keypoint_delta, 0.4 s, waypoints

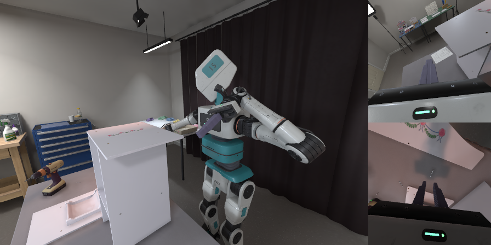R -426 602 1038, -28 93 -23, 76 7 -65, 24. L 56 163 534, -69 48 -54, -48 26 84, 0. Base. Camera 703, -1 22 98, 100 3 0

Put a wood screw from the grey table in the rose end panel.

R500588496503503508489497495 L500500500 B500500500
